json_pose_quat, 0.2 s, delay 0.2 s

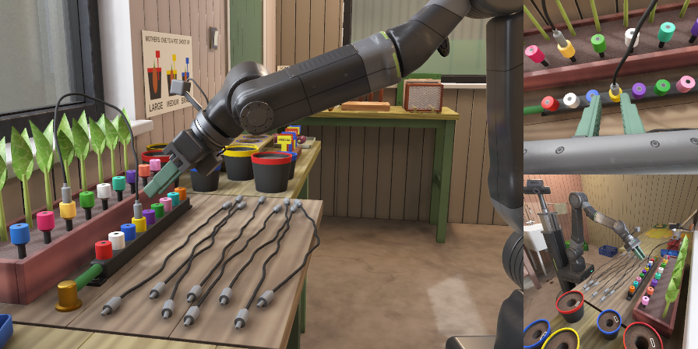R 673 -110 108, 69 -16 -70, -27 -96 -4, 24. Base. Camera 522 716 314, -2 -98 -22, -100 2 0
{"arm": {"position": [0.673, -0.110, 0.108], "rotation": [0.031, 0.914, -0.132, 0.383], "gripper": 0.024}, "base": [0.000, 0.000, 0.000]}

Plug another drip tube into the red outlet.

{"arm": {"position": [0.662, -0.067, 0.115], "rotation": [-0.046, 0.911, -0.305, 0.273]}}
